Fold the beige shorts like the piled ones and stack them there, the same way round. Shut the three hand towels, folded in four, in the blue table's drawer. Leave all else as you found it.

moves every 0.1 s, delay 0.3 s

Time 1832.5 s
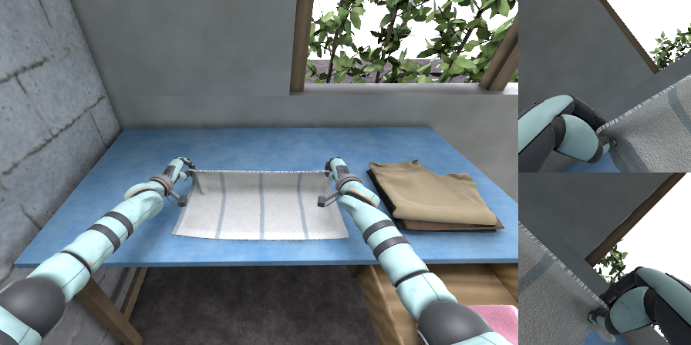C538 R554620401496572569501431572000t516533604i517544605m503538605e571604281 L447620402535568565499569428000t513462602i518456605m507453604e412595287 E500531

R500499480 L500499481499501500500
R500499480499500501500 L500500481
R500500481 L500500482499500500500
R500501483499500500500 L500501483
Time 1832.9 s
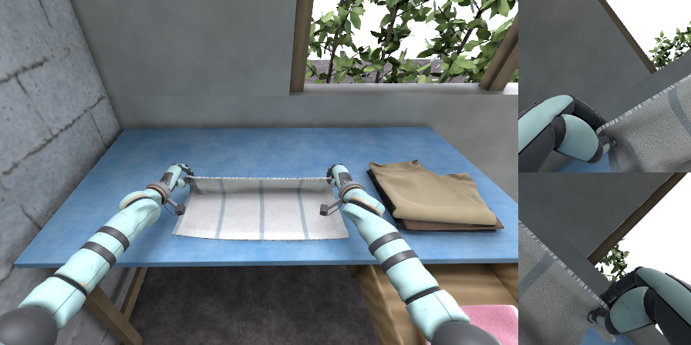C538 R554621393496573568501432573000t516533604i517544605m503538605e575609274 L446621395535569563499568427000t513462602i518456605m507453604e410603279 E500531

R501502484 L501502484
R501502484 L501502484
R500502484 L500501484
R500502484 L500502484
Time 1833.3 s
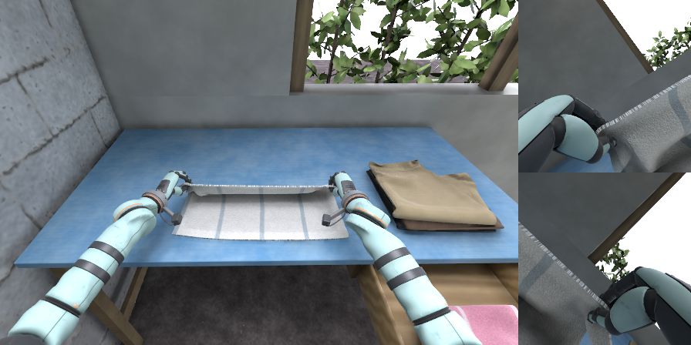C538 R554622385496574567501433574000t516533604i517544605m503538605e577613268 L446622388535570563499567426000t513462602i518456605m507453604e409608272 E500531

R500503485 L500503484
R500503485 L500503485
R500503486 L500503486
R501504486501500500500e504504489 L501503486
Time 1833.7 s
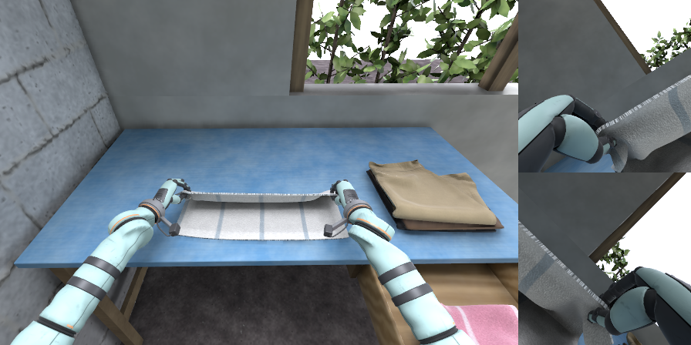C538 R554623379496574567501433574000t516533604i517544605m504538605e578617262 L446624381535570563499567426000t513462602i518456605m507453604e408612266 E500531

R501504487e504504489 L501504486501500500500
R500504487501499500500 L500504487
R500505487501500500500 L500505488501500500500
R500505488502500500500 L500505488502500500500
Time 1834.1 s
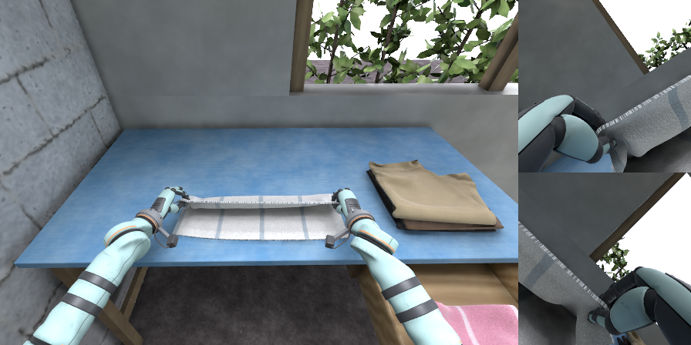C538 R554625373496574567501433574000t516533604i517544605m504538605e579619257 L446625376535570563499567426000t513462602i518456605m507453604e408615262 E500531

R500506489 L500506489
R500504492 L500504491501501500500
R501502495501500500500 L500502494
R501501497
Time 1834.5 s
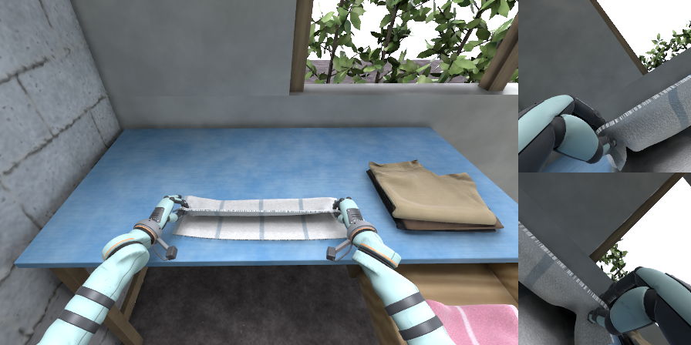C538 R553628368496572569501431572000t516533604i517544605m504538605e578622250 L446628370535568564499569428000t513462602i518456605m507453604e409618255 E500531

L500499499
hold
hold
hold
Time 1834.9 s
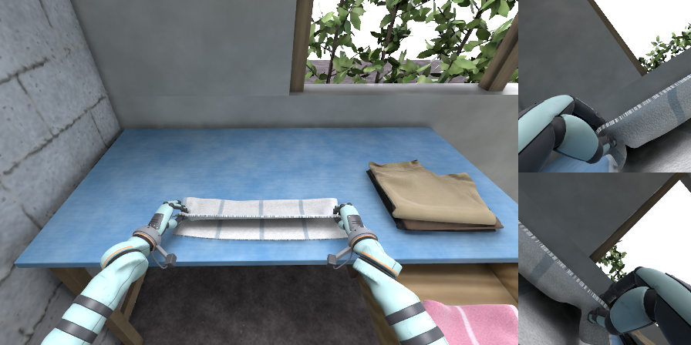C538 R553630366496572570501430572000t516533604i517544605m504538605e578622249 L446630369535568565499569428000t513462602i518456605m507453604e408618254 E500531

hold
L499498500
L499498501
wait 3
R500499497500500501500 L500499497
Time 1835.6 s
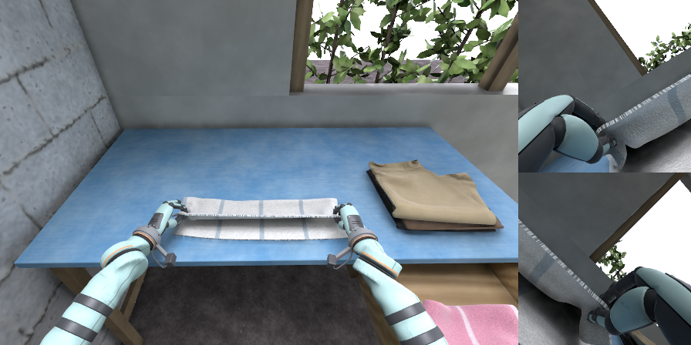C538 R553630366496572569501430572000t516533604i517544605m504538605e578622249 L446630369535568565499569428000t513462602i518456605m507453604e408618254 E500531

R500501495501499501500 L500501496501500500500
R500502493501499501500 L500502494
R501502492501499502500 L500502493501500500500
R501502492501498502500 L500502493502500500500
R501503492502498501500 L500503494
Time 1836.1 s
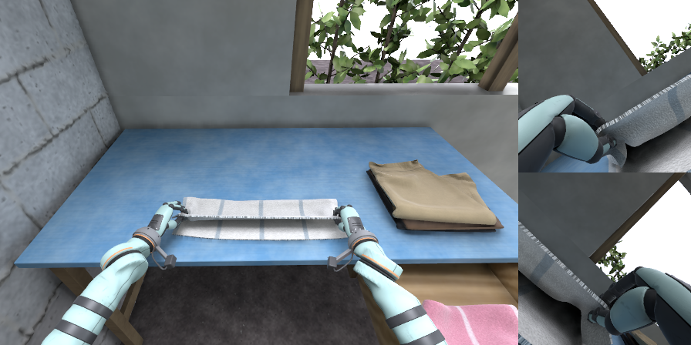C538 R553631364495571570501430571000t516533604i517544605m504538605e578623247 L446631368535567565499570428000t513462602i518456605m507453604e408619253 E500531

R501503493502498501500 L500503494501500500500
R500503494501498502500 L499503494501500500500
R500503494501499502500 L499503494502500500500
R501503494501499501500 L499503494
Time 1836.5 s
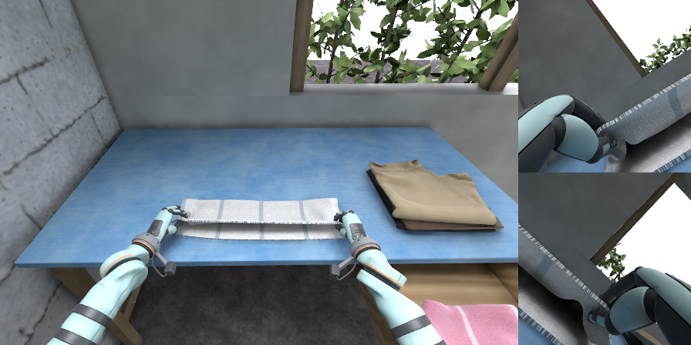C538 R553633361491569571501428570000t516533604i517544605m504538605e578624243 L446633365535566567499571430000t513462602i518456605m507453604e408620250 E500531

R501503494501499501500 L500502495
R500502495501499501500 L500502495
R500501496501499501500 L499502496501500500500
R501501497500499501500
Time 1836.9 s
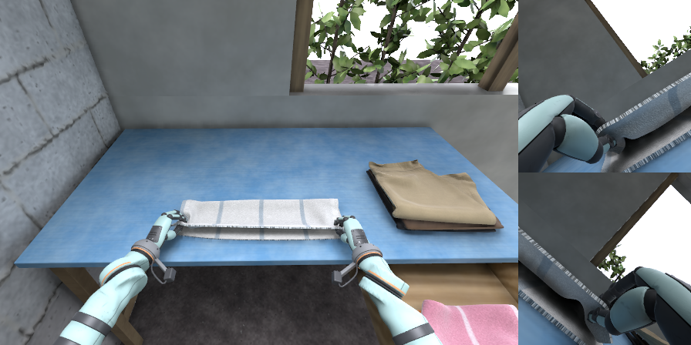C538 R553635359489568572501427569000t516533604i517545605m504538605e578624241 L446634364535565568499573431000t513462602i518456605m507453604e409621248 E500531

L500499499
R500499499
hold
hold
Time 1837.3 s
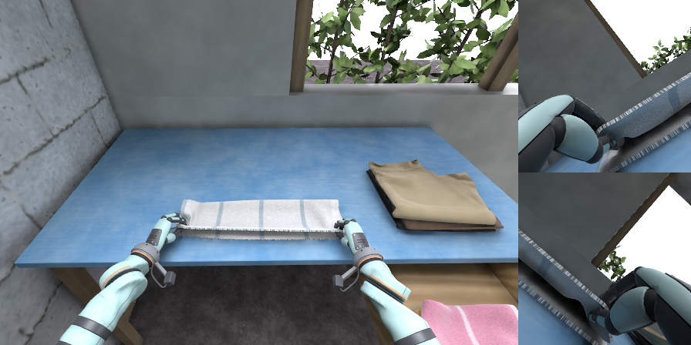C538 R553635358487568572501427568000t516533604i517545605m504538605e578625240 L445635363535564568499573432000t513462602i518456605m507453604e409621247 E500531

R500496501t503538475 L500496500t505469479i497524485
R500494503t501531482i498480489m501492494 L500494503t503477487i498518490m497510495
R501494504t498511495i500496497m500505499 L499493504t501498499i499501498m497500499
R501493505t496501500i500501500m500508500 L499493504t500507502i499496500m497498500
R500493504t496493500i500507500m500514500 L500493504t500515503i499490501m498491501
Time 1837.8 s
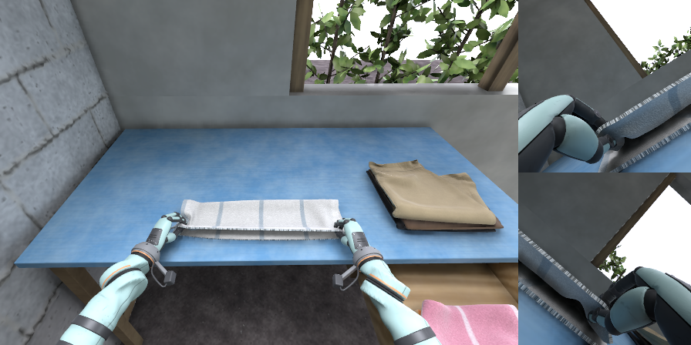C538 R553635359487568572501427568000t516533604i518545605m503538605e579624241 L445634364535564568499573432000t513462602i518456605m507453605e409621248 E500531

R500494503t495496501i499502501m500508501 L500494504t500512503i500495500m498495501
R500493503t496490500i500508500m500511500 L501493504t500513501i500491500m499492500
R500493504t498496500i500503500m500503500 L501493503t500503500i500499500m500499500
R500494503t500493500i500507500m500506500 L500494502t500506500i500494500m500494500
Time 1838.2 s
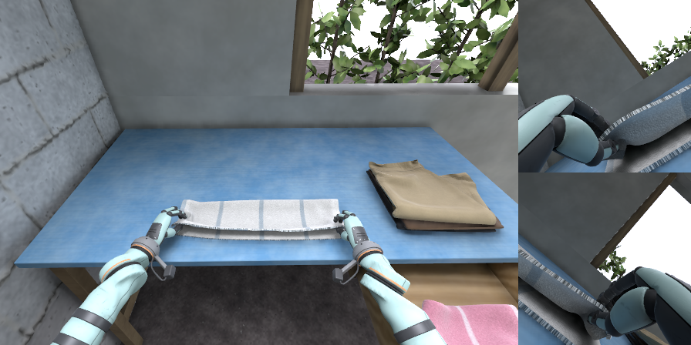C538 R553632361487568572501427568008t513529604i518550605m503550605e580623243 L445632366535564568499573432013t513473604i517447605m503447605e408620250 E500531

R500496501t501490500i500510500m500509500 L500495502t500509500i500491500m500490500
R500497500t501485500i500515500m500515500 Lt500514500i500485500m500485500
Rt501484500i500516500m500516500 Lt500514500i500486500m500486500
Rt500488500
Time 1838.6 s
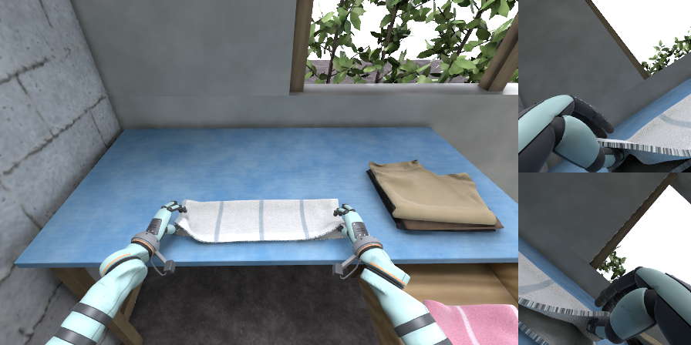C538 R553631363487568572501427569022t512522605i518557606m503557605e580623245 L445630367535564568499573432026t513480605i518441605m503441605e408619252 E500531

hold
Li500498500
hold
hold
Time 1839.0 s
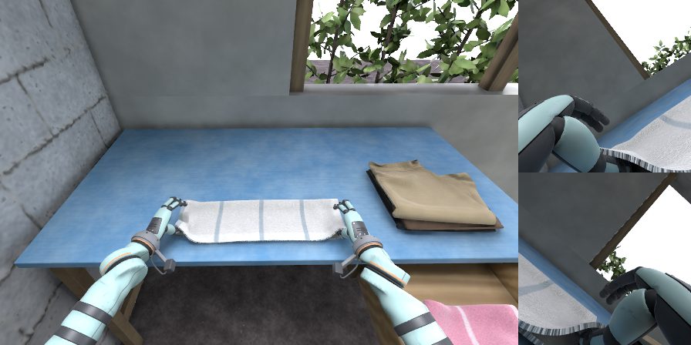C538 R553630363487568572501427568053t513506605i518572606m503573605e580623245 L445630367535564568499573432053t512493605i518428605m503428605e408619252 E500531

R502498497 L498498498
R504498495 L496498496
R506498493 L494499495
R507498491 L492499494
R507498491 L491498493
R508499491 L491498492
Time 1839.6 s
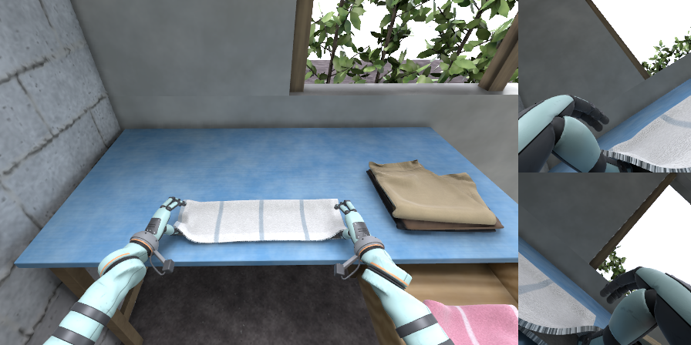C538 R554630362487568572501427569054t513505605i518573606m503573605e582623243 L444630367535564568499573432054t512494605i518427605m503428605e407619251 E500531

R508499490 L491498492
R507498490 L491498492
R506498490 L491499492
R506498490 L491498492
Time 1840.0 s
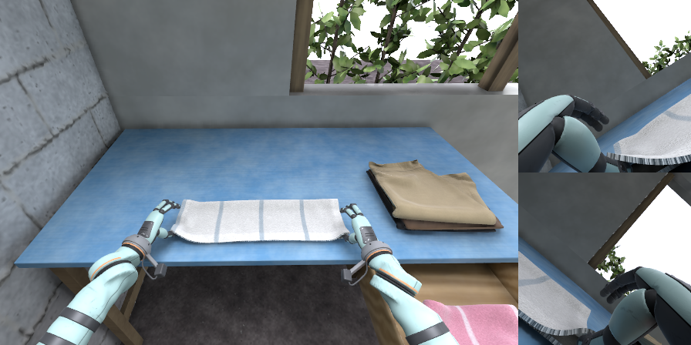C538 R558630358487568572501427568054t513505605i518573606m503573605e585622239 L440630364535564568499573432054t513494605i518427605m503428605e403618248 E500531

R505498490 L492498491
R505498490 L492497491
R505495490 L491494491
R505492490 L491492490
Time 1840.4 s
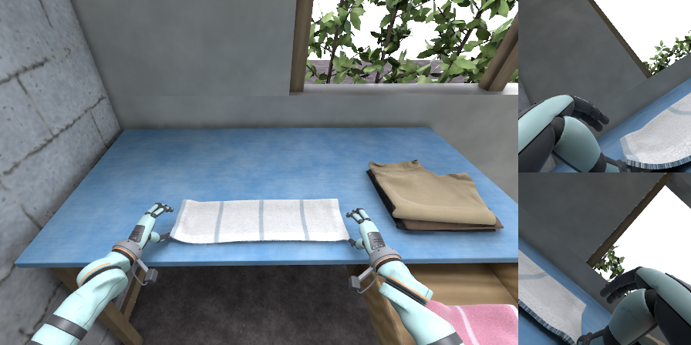C538 R560630354487568572501427568054t513505605i518573606m503573605e587622235 L436630361535564568499573432054t513494605i518427605m503427605e399617244 E500531

R505489490 L492489490
R504487490 L492487490
R503489492 L494489492
R502492494 L497492494
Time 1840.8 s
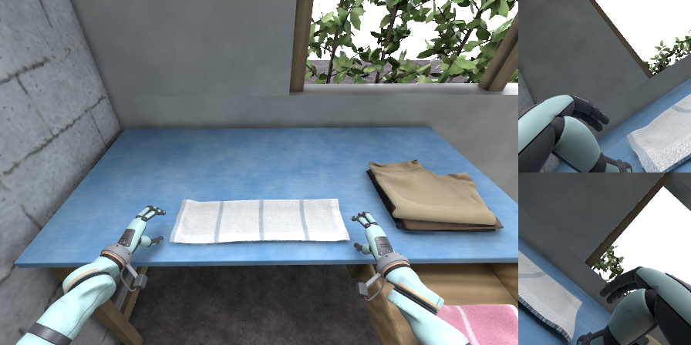C538 R562628350487568572501427569054t513505605i518573606m503573605e590621231 L432628357535564568499573432054t513494605i518427605m503427605e395615241 E500531

L498495497
hold
hold
hold
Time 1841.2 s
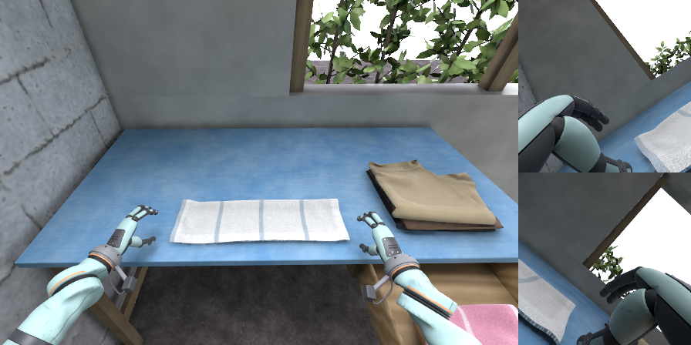C538 R564624347487568572501427568054t513505605i518573606m503573605e592620230 L430624354535564568499573432054t513494605i518427605m503427605e393614239 E500531

R496494498501497499500i500501500 L500496497
R490488497501493499500t500499500i500502500m500502500 L500492496500499501500
R485483497501489499500 L499488495
R481480497501486498500t500498500i500502500m500502500 L499486494500499502500
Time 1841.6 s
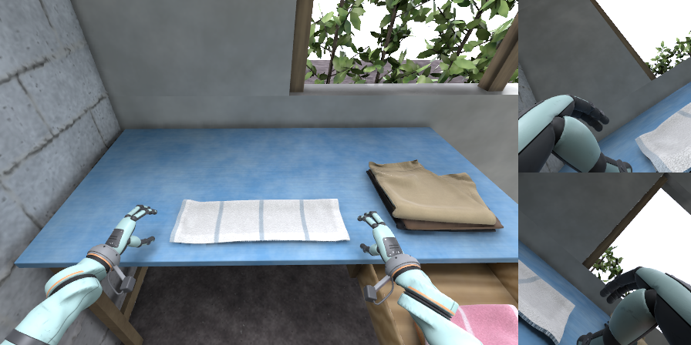C538 R563623347486568573500427568055t513505605i518573606m503573605e593619230 L430624354535564568499573432054t513494605i518427605m503427605e393614238 E500531

R480479497501485497500 L499485494500498502500
R479480496502485497500t500498500i500502500m500502500 L500486494500498502500
R479483496502485498500i500501500 L499486494501498502500
R480485497501484498500t500498500i500502500m500502500 L499487494501498501500
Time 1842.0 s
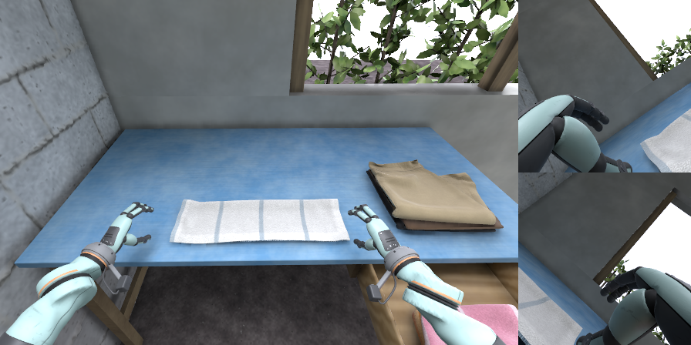C538 R554616346475567570484426565058t513504605i518575606m503575605e604611236 L429618352532565569499573432054t513494605i518427605m503427605e393615236 E500531

R481489498501484498500 L499487494500498501500
R481493498501485498500t500498500m500501500 L499488495500498502500
R481495498499485497500 L499490496500498502500
R480497499497485496500i500501500m500501500 L500490496500498502500
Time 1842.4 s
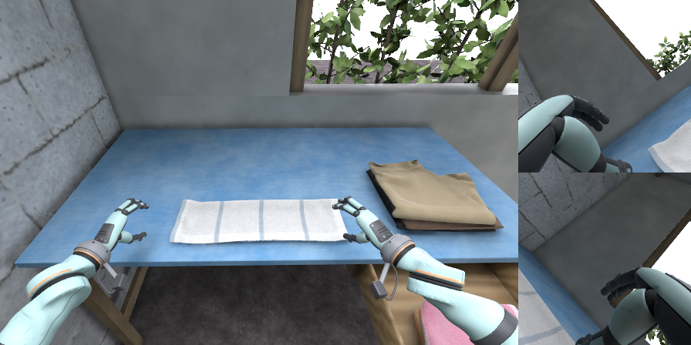C538 R545610345462567564467425558062t513502605i518577606m503577605e613600245 L428613349528566570499573432054t513494605i518427605m503427605e395616234 E500531

R480497499497485496500t500499500 L500490496500498502500
R481497499497485496500t500499500i500502500m500502500 L500491496
R481498499497485496500t500499500 L500491496500499501500
R482498500497485496500t500498500 L499491496499498502500
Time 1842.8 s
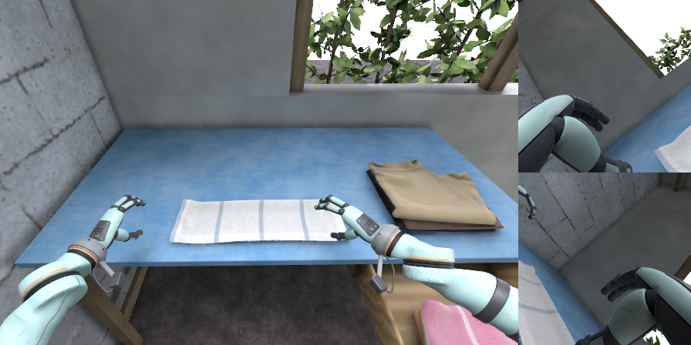C538 R536609344453570553451429551064t513501605i518578606m503577605e618587257 L428609348524567571499573432054t513494605i518427605m503427605e396617234 E500531

R482497500497485496500t500499500 L500491496500498502500
R482497499497486496500t500499500i500501500m500501500 L500492496500498502500
R483497499497486496500t500499500 L500492496500498502500
R484497499497485496500i500501500m500502500 L500492497500498502500
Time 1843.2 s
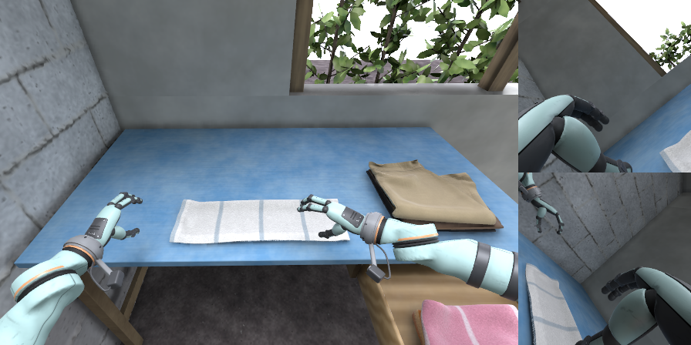C538 R527609344447575539437434541067t512499605i518579606m503579605e616571270 L428606347520568571499573431054t513494605i518427605m503427605e397618234 E500531

R485498500497485496500t500499500 L500492497
R486498500497486495500 L500492497500498501500
R486498499496489492500 L500492497499498502500
R487498498497492489500 L500492497499498502500
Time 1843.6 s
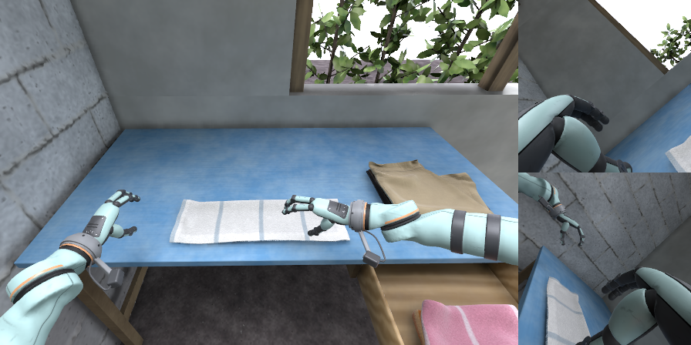C538 R520609344444579523426439528069t512498605i518580606m503580605e609558282 L428603345517568571499572431054t513494605i518427605m503427605e398618234 E500531

R487499498497494487500 L500493497500498502500
R488500499497496486500 L500493497500497503500
R488501499498496485500 L500492497500497503500
R489503499498496485500 L500492498500498502500
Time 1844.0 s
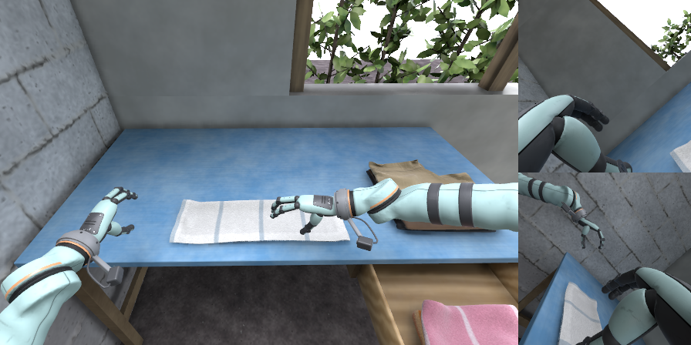C538 R515610343454588512414453520070t512498605i518580606m503581605e600546291 L428600344512569571499572430054t513494605i518427605m503427605e400619235 E500531

R489504499498496485500 L500493498500498502500
R490504499497496485500 L501493497499497503500
R491505499497496485500 L501493497499497503500
R492505498498496486500 L501494498500498502500
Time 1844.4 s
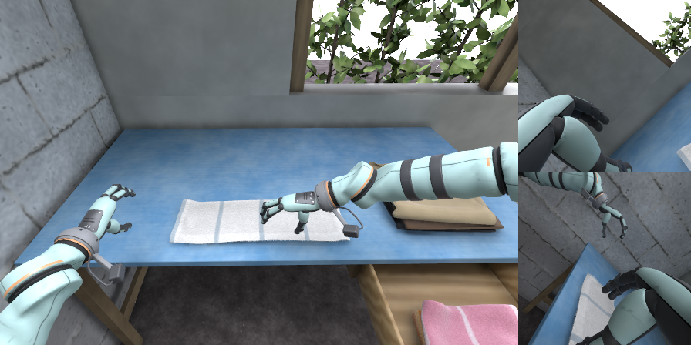C538 R510612343474596506405473516070t512498605i518580606m503581605e586534297 L427598344507570571499571430054t513494605i518427605m503427605e402620236 E500531

R495503498499497489500 L501495498500499502500
R497501499499498493500 L501496498500499501500
L501497499
hold
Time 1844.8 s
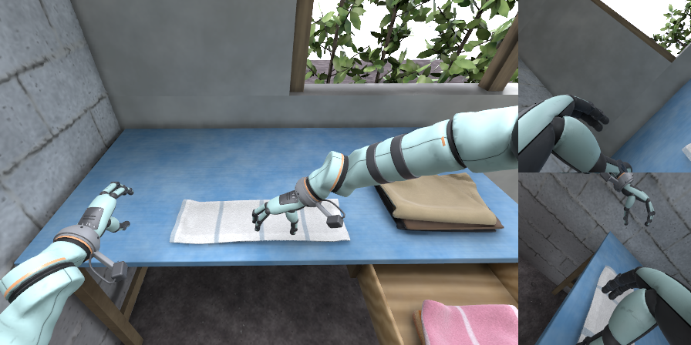C538 R508615343493600501401493512070t512498605i518580606m503581605e572527300 L428596343502571571499571429054t513494605i518427605m503427605e403620237 E500531

hold
hold
Re503505501
R500499498e508509501
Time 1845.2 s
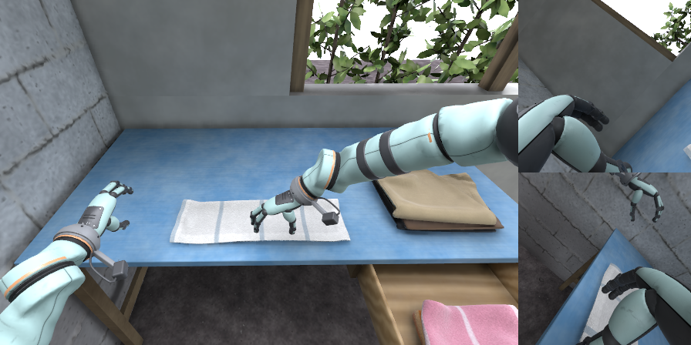C538 R507615343496600500401496511070t512498605i518580606m503581605e569526300 L428595343501571571499571429054t513494605i518427605m503427605e404621238 E500531

Re514515501
Re517519501
R501498499500500500500e517522501
Re517524500
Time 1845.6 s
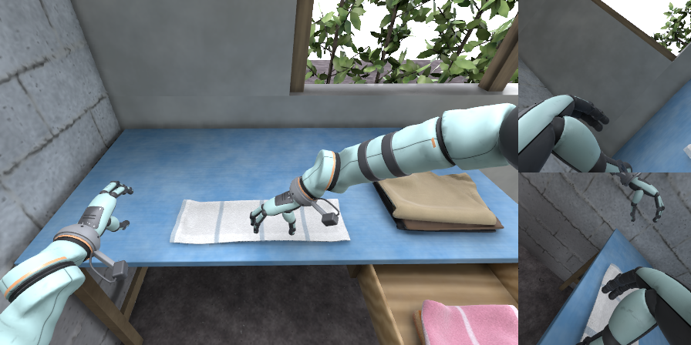C538 R507616343496600500401496510070t512498605i518580606m503581605e573530301 L428596343501571571499571429054t513494605i518427605m503427605e404621238 E500531

Re516524499
Re515528499
Re514532498
Re512533497
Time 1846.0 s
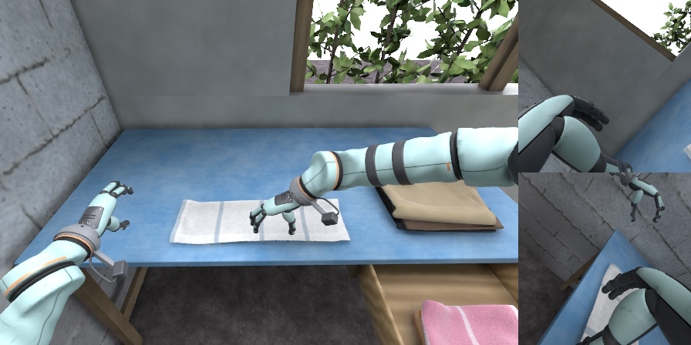C538 R507615343496600500401496511070t512498605i518580606m503581605e580538300 L428596343501571571499571429054t513494605i518427605m503427605e404621238 E500531

Re510534496
Re505524498
hold
R500499499
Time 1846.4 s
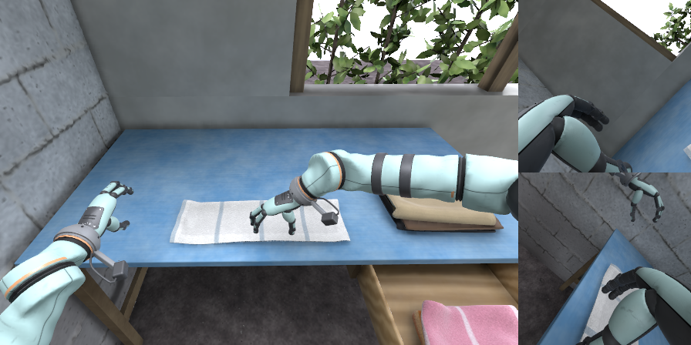C538 R507615343496600500401496511070t512498605i518580606m503581605e586552299 L427596343501571571499571429054t513494605i518427605m503427605e404621238 E500531

hold
hold
B503500500
B513501500
B527502500
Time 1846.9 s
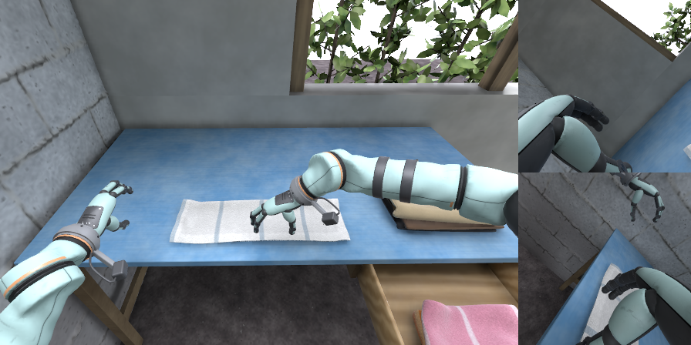C538 R507615343496600500401496511070t512498605i518580606m503581605e587554298 L428595343501571571499571429054t513494605i518427605m503427605e404621238 E500531

B539503499
B545504499
B545504500
B537503500
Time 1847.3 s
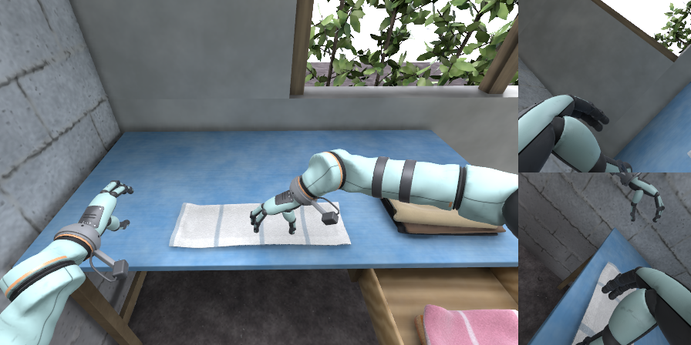C537 R507615345496600501401496511070t512498605i518580606m503581605e586554302 L427595345501570571499571430054t513494605i518427605m503427605e403621241 E500531

B524502499
hold
hold
hold
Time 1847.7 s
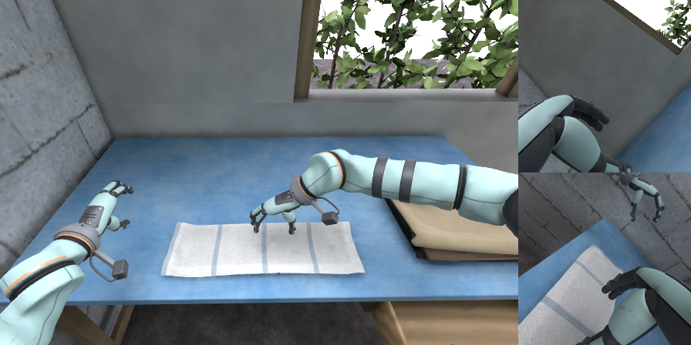C539 R507616342496600499401496510070t512498605i518580606m503581605e588553296 L428596342501571570499570429054t513494605i518427605m503427605e404620235 E500531

hold
hold
hold
hold
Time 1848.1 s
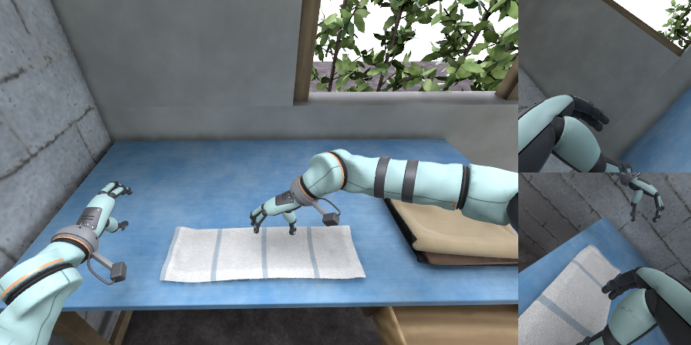C538 R507615343496600501401496510070t512498605i518580606m503581605e587554300 L427595343501570571499571430054t513494605i518427605m503427605e403621239 E500531

hold
hold
hold
R498505500500499500500
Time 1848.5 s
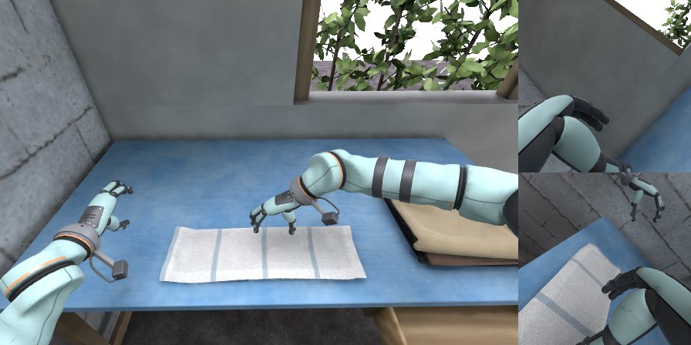C538 R507615343496600500401496510070t512498605i518580606m503581605e587554298 L428595343501571571499571429054t513494605i518427605m503427605e404620237 E500531

R495511500500498499500
R493516500500497499500
R491519500500497499500
R491520500500497499500
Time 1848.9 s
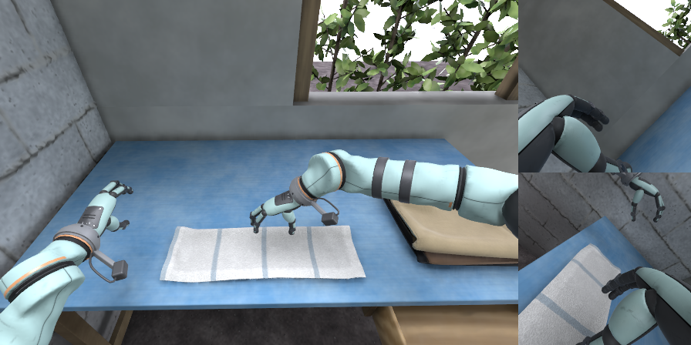C538 R507617343496600500401496509070t512498605i518580606m503581605e585555299 L427595343501571571499571429054t513494605i518427605m503427605e403621238 E500531

R492519500501496499500
R495517500501496499500
R497514500501497498500
R498511499
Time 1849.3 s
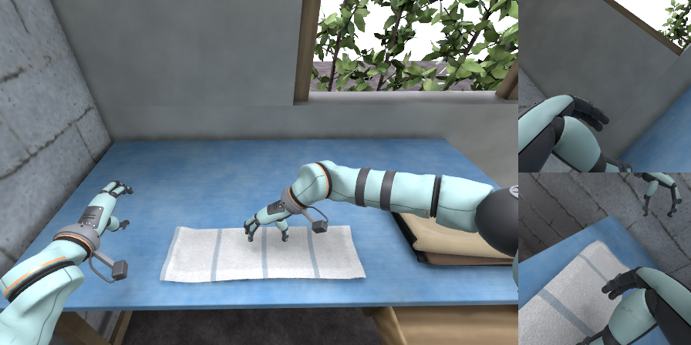C538 R503626344498600499400498504070t512498605i518580606m503581605e579561300 L428595343501571571499571429054t513494605i518427605m503427605e404621238 E500531

R500510499500499500500
R501509499
R501508499
R500508499
